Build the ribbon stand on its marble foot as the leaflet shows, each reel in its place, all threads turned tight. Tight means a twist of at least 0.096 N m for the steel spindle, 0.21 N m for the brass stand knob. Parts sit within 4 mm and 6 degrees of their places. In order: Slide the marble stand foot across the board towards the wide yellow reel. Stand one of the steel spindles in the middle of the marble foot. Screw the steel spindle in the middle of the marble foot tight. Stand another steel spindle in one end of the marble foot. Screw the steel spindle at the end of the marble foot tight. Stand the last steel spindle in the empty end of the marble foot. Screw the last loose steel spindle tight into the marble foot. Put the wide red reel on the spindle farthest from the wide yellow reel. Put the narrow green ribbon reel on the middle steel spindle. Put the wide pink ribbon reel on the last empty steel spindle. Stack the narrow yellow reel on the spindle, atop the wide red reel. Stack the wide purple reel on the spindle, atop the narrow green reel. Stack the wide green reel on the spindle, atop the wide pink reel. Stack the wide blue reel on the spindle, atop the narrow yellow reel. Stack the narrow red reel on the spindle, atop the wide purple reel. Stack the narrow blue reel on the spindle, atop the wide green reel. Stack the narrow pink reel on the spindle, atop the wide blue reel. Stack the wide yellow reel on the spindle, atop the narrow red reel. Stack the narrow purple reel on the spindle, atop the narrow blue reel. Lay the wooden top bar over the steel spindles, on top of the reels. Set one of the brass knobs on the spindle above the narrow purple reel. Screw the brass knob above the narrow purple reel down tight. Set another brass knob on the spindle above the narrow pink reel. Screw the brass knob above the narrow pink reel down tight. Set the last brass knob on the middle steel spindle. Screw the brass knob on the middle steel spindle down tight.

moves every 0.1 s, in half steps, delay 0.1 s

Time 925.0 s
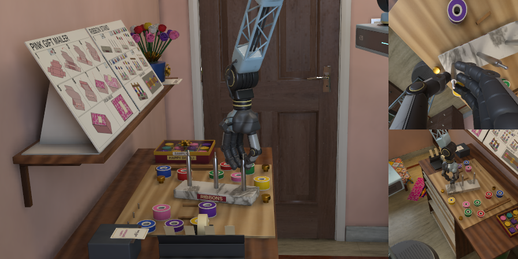C515 R534637662500600500434500575011t500483676i530512677m500517678r470511677e570470611

Rt500501500m500498500
R500498500500498500500t500499500m500501500
R500498500500494500500i500501500r500501500
R502500501500480500500i500502500r500502500
R502500501500464500500t500499500m500501500
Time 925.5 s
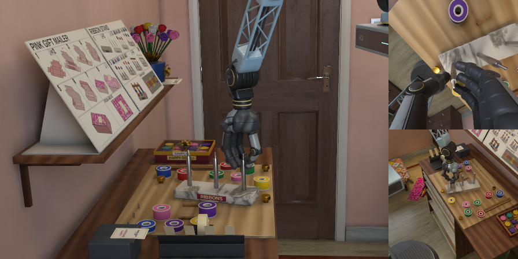C515 R534636662500600500431500572014t500481676i530512677m500519679r470511677e570469611

R501500503500442500500t500497500i500504500m500503500r500504500
R499500502500426500500t500493499i500508500m500506499r500509500
R500500500500418500500t500494500i500509501r500510501
R502500501500416500500i500507501m500502500r500508501
R501500503500416500500
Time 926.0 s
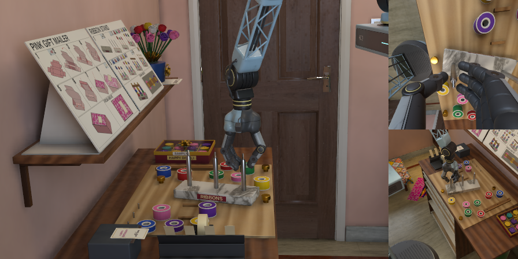C515 R534637662500600500402500520025t500476676i530521677m500524678r470520678e569469612

R501500503500416500500m500499500
R499500502500416500500i500501500e501502498
R500500500500416500500r500501500
R500500500500416500500
R499500502500416500500
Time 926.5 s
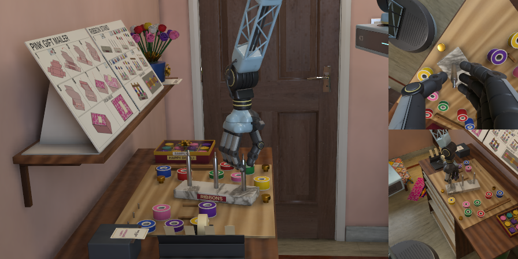C515 R534637662500600500416500445025t500475676i530523678m500524678r470523678e569469613

R498500503500416500500
R497500501500416500500
R496500500500416500500
R496500500500416500500e499500502
R496500500500416500500e489484528
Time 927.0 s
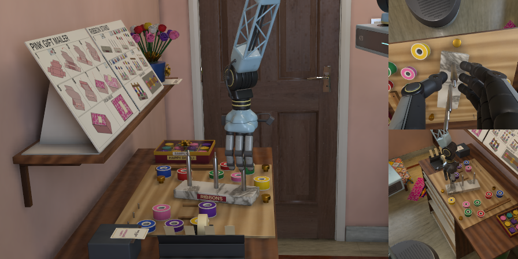C515 R533637662501600500479500402025t500475676i530523678m500524678r470524678e568468615

R497500498500416500500e483476541
R496498500500414500500
R499500497500414500500
R501500491500414500500
R501500494500412500500
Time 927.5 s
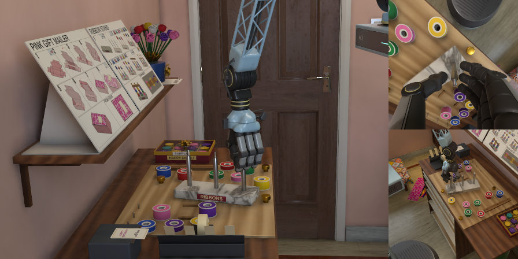C515 R533637662501600500554500416025t500475676i530523678m500523678r470524678e565464621

R500500496500412500500
R503498495500412500500
R504500493500414500500
R506500494500414500500
R506500497498416499500
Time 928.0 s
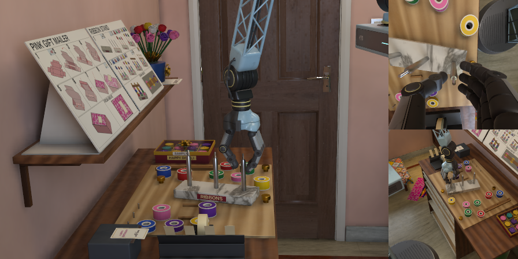C515 R533637660500600501598500481025t500475676i530523678m500523678r470524678e564461626

R508498498498416499500
R510500499500414500500
R510500499500412500500
R511498501500412500500
R511498504498412499500
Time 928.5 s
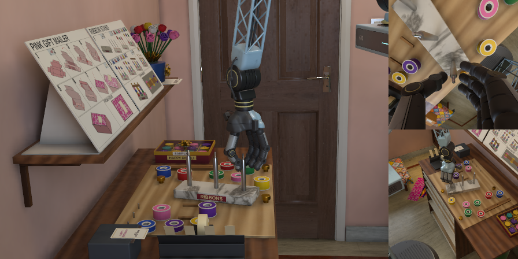C515 R536637659501600501582499557025t500475676i530523678m500523678r470524678e561457636

R511500509498406499500
R508500509500398500500
R506500510500404500500
R502500508498424499500
R500500507498450499500
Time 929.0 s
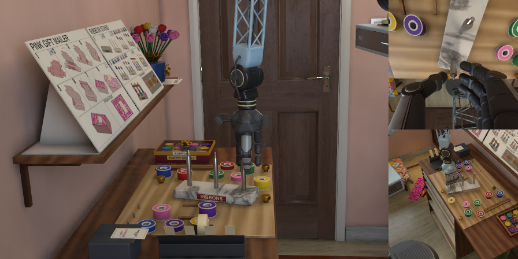C515 R538637662500600501510499600025t500475676i530523678m500524678r470524678e557454652

R500500504500476500500
hold
hold
hold
R500500500t500504500i500497500m500497500r500497500
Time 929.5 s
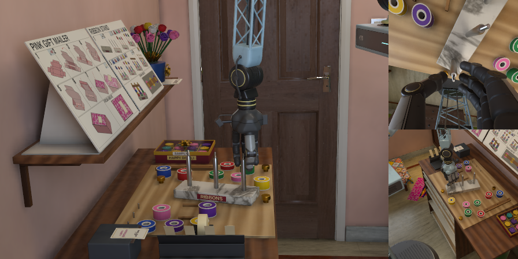C515 R538637662500600500493500600025t500475676i530523678m500523678r470524678e556453656

Rt500505500i500496500m500495500r500495500
Rt500505500i500496500m500495500r500495500
Rt500505500i500496500m500495500r500495500
Rt500505500i500496500m500495500r500495500
Rt500505500i500496500m500495500r500495500
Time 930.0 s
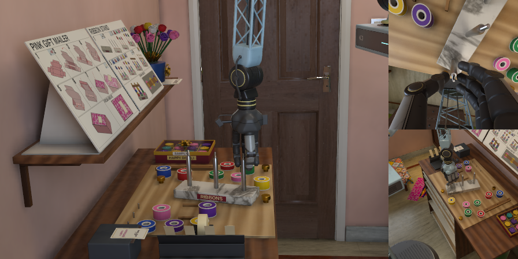C515 R538637662500600500494500600014t500481676i530518678m500518678r470518678e556453655

Rt500505500i500495500m500495500r500495500
Rt500505500i500495500m500495500r500495500
Rt500505500i500495500m500495500r500495500
Rt500505500i500495500m500494500r500495500
R500500500500510500500t500504500i500495500r500495500
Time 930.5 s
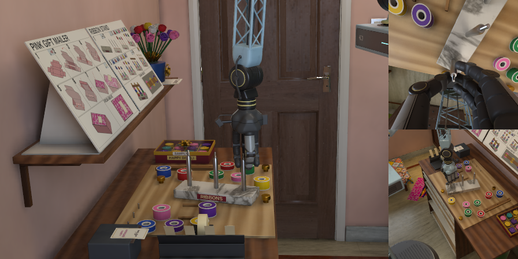C515 R538637662500600500494500600000t500487676i530511678m500510678r470510678e556453655

R499500497500532500500t500503499i500499500m500498499r500499499
R498502492500558500500t500508496i500498498m500496497r500497498
R495502488500584500500t500511495i500497498m500494497r500496498
R494502487500600500500t500512494i500495498m500493497r500496498
R492500491500600500500t500512494i500495498m500492497r500496498
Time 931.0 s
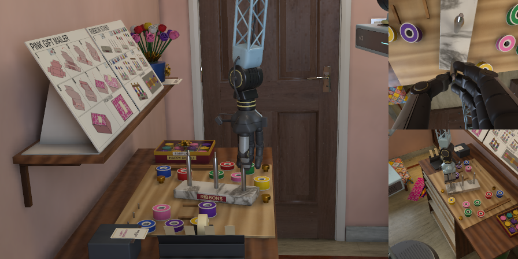C515 R537637660501600500542500591000t500491675i530508677m500509678r470505676e557454649

R491500492500596500500t500514493i500494498m500491496r500496498e515514442
R489500496502590501500t500517491i500493497m500488495r500495498e515514446
R489500499502586501500t500519490i500492496r500495498e516516444
R488500500500582500500m500487495e514518448
R489500503500582500500i500492497e512516459
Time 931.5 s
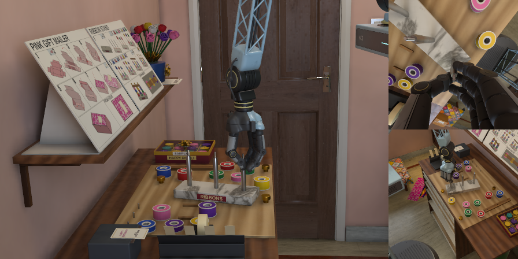C515 R535637658501600500596499529000t500493675i530507676m500510678r470499674e562458633

R489500503500584500500e511514465
R490500506502584501500m500486494e511516465
R492500507500584500500
R492500509500582500500
R494500510500582500500e509516473
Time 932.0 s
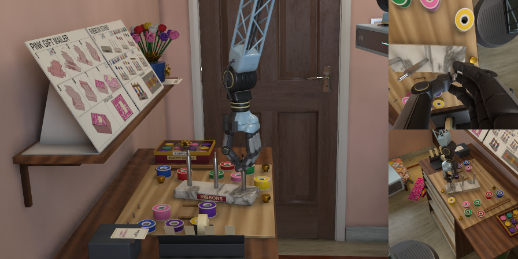C515 R532637659500600500589499454000t500493674i530507677m500510678r470498673e565463624

R494500510500584500500e512522463
R496500511500586500500
R498500512500586500500
R499500513501586498500
R502500513501586498500
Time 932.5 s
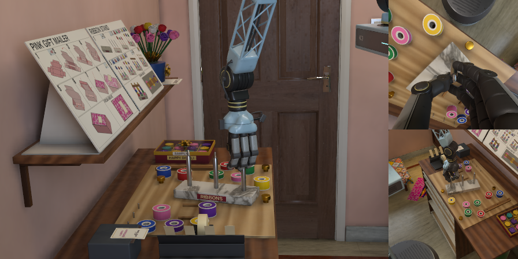C515 R530637661500600500530499405000t500493674i530507677m500510678r470498673e567467617

R505500512500586500500
R506500513500586500500
R507500511500588500500
R508500509500588500500
R509500508500586500500
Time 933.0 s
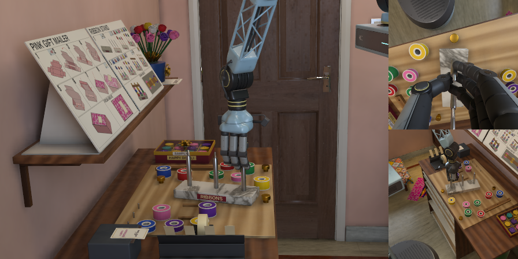C515 R531637664500600500452500412000t500493674i530506677m500510678r470498673e567469616

R511498509500586500500e505502491
R512498507501586498500
R513498505501588498500t500515492m500486495r500500501
R512498502500588500500t500516491i500494497m500484494r500499500
R513498501500588500500t500517491
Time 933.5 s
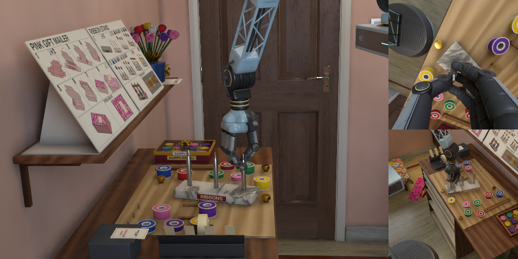C515 R533637666501600500404501473000t500494674i530503676m500512679r470498674e567470615

R514498499500588500500i500495498
R514496496500582500500t500514493i500498499m500484495
R512496495500574500500t500510495i500501500m500485495r500502501
R510496494500558500500t500505497i500504501m500486495r500504502
R507496495500540500500t500499500i500507503m500488496r500506503e505494496
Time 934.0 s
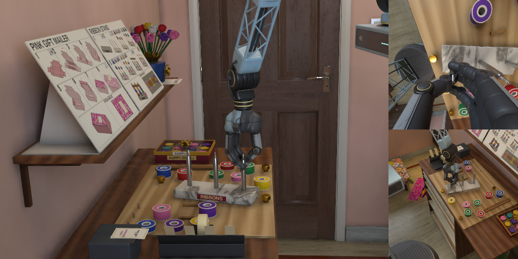C515 R536638666500600500410500544000t500499673i530497674m500515680r470498674e568470615

R504494498498522499500e503498495
R502494497498510499500
Rt500497501i500509503
hold
Rm500488496r500501501
R502496497t500493502i500513504m500491497r500504501
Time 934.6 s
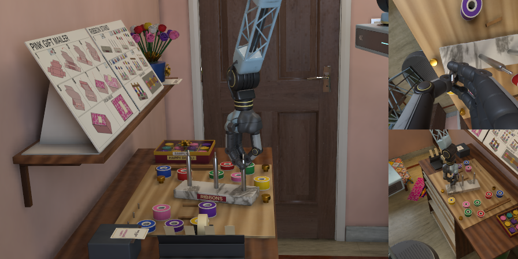C515 R536638665501600500417501556000t500499672i530495674m500516681r470503676e568470614

Rt500483503i500515503m500501498r500514502
Rt500474504i500531505m500512499r500520501
R502492497t500475504i500531505m500513499r500516500
R502476497499500502500t500470505i500535506m500509498r500514500
R500458500499498502500t500469505i500536507
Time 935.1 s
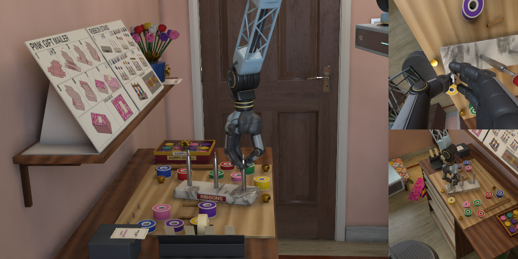C515 R536638665501600500417501556016t500487673i530508674m500526679r470522678e568470614

R501450503500484500500t500483502i500516502m500501499
R499442502500468500500t500495501i500503501
R496444500500452500500t500501500i500497500
R486452504500442500500t500503500
R472472509501436498500
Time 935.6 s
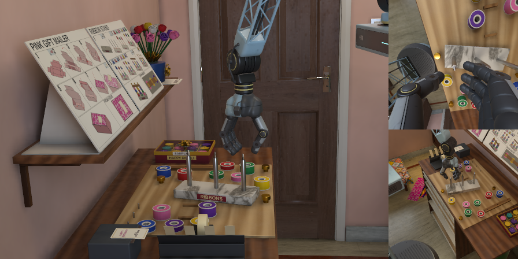C515 R536624665500600500405500531037t500468676i530530678m500528678r470528678e573458614

R461490512501434498500
R458500513500434500500i500499500
R457500515500434500500
R457500515500434500500
R456500512500434500500
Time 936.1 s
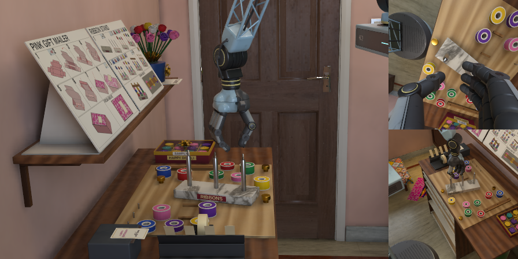C515 R525621668501600500404501471035t500469676i530528678m500528678r470528678e571457619

R456500512500434500500
R458498513500434500500
R458498513499436502500e481498537
R458500513499438502500e480498539
R466506511500448500500e482504531
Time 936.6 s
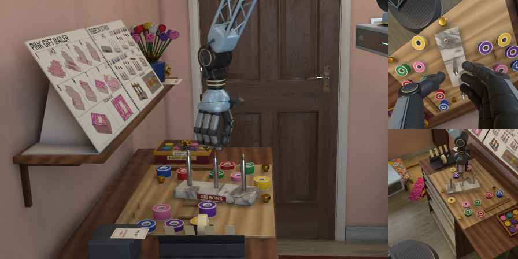C515 R514621671500600500438500422035t500469676i530528678m500528678r470528678e565458626

R474514508500460500500e483512522
R485526503500476500500e483520518
R494536503500490500500e481528512
R499544502
R500546500
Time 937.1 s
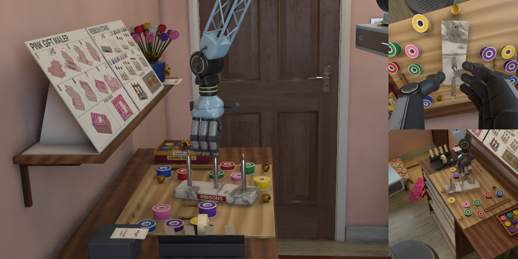C515 R509628673501600500460501408035t500469676i530528678m500528678r470528678e561462632

R500542500499500502500
R502536501
R502524501
hold
hold
